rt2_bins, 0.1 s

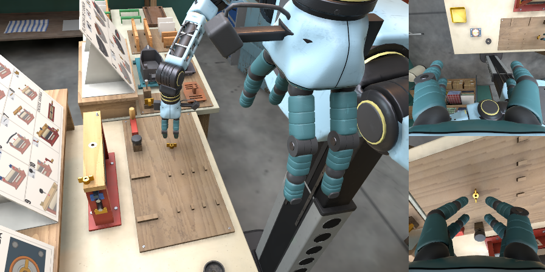R 304 -296 895, -1 0 -100, 19 98 0, 28, tips 19 -22 131, 19 22 131, -19 22 131, -19 -22 131. L 272 280 1418, 0 0 -100, 0 -100 0, 112, tips 19 66 131, 19 -66 131, -19 -66 131, -19 66 131. Base. Camera 418 487 1636, -21 -69 -69, -97 22 7

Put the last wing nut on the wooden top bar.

0 127 127 124 128 128 128 190 128 128 128 128 128 128 128 128 128 128 128 128 128 128 128 128 128 128 0 128 128 128 128 128 128 128 128 128 128 128 128 128 128 128
